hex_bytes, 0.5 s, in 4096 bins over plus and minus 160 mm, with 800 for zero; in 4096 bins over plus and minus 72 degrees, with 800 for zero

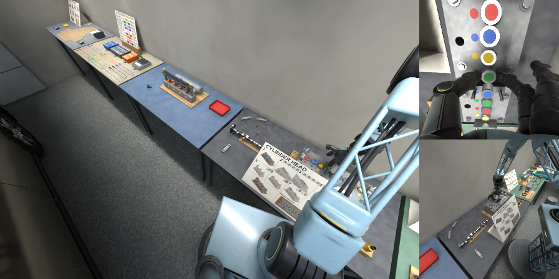R 696 808 366, 0 100 0, 66 0 75, 29, tips 0 -28 176, 30 95 176, 0 24 178, -30 94 177. Base. Camera 938, 0 82 57, 100 0 0

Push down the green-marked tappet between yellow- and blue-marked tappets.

80480084B800800800E7A800800800800800800800800800800800800800800800
